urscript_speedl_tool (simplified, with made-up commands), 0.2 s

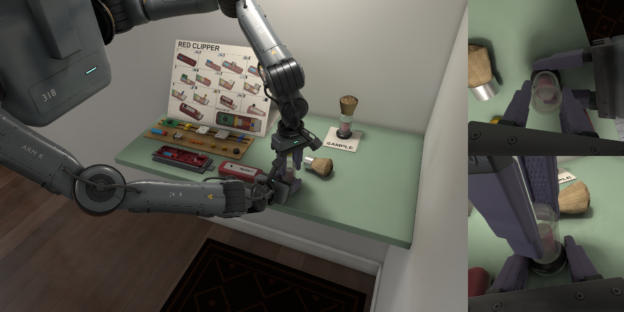R 107 711 768, 55 40 73, 80 1 -60, 52. L 110 666 770, -1 100 0, -89 -1 -46, 40. Camera 732, -5 62 78, 100 8 0

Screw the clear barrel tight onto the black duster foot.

right: speedl(in_tool([0.000, 0.000, 0.000, 0.00, 0.00, 0.00]), a=5)
right: rq_move(140)
left: speedl(in_tool([0.000, 0.000, 0.000, 0.00, 0.00, 2.08]), a=5)
left: rq_move(118)
